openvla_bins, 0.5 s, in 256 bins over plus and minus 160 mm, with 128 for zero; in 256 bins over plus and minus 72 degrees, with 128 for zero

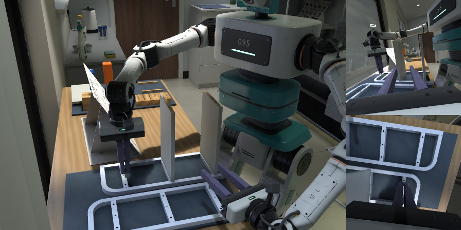R -150 170 1018, 0 90 43, -97 11 -22, 4. L 112 158 899, -50 -40 77, 87 -21 45, 45. Base. Camera 675, 0 -90 -43

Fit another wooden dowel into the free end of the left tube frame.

127 144 134 128 128 129 0 128 128 128 128 128 128 89 128 128 128
